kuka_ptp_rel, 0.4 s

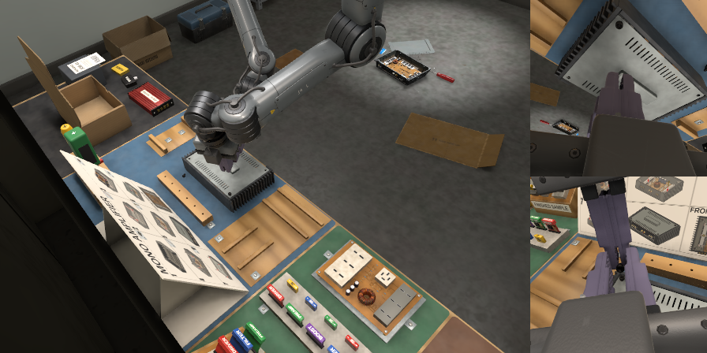R joints -13 11 -65 67 38 23 17, 265 47 138, 83 51 -22, 52 -85 0, 17. L joints -8 -5 -11 85 -53 -87 95, 289 62 132, -19 -11 -98, 53 -85 0, 3. Torso joints 767. Base. Camera 645 677 868, -40 -53 -75, -74 66 -7

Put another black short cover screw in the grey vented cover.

R: GRIP(10.6)
L: GRIP(0.6)
